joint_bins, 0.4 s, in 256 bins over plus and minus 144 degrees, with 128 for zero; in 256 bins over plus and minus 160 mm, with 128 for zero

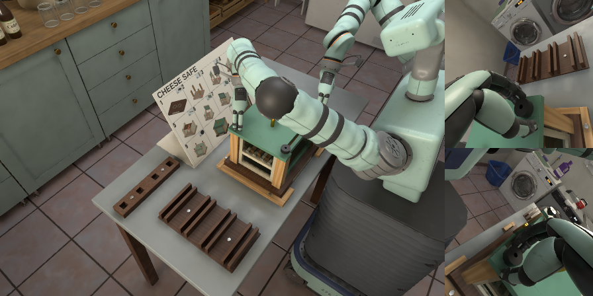R joints 125 54 -83 127 -74 49 160, 314 37 209, 0 0 -100, -20 98 0, 34, tips 13 16 105, 20 63 105, 5 63 105. L joints 134 60 -117 93 -115 141 -62, 490 264 211, 0 0 -100, 61 -79 0, 34, tips 12 -16 104, 20 -63 105, 5 -63 105. Torso joints 165. Base. Camera 92 860 917, 40 -52 -76, -80 -60 0

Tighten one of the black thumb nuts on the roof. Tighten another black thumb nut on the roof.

128 128 128 128 128 128 128 108 128 128 128 128 128 128 128 128 128 128 129 128 129 128 128 128 71 128 123 128 128 135 128 128 135 128 128 128 128 128
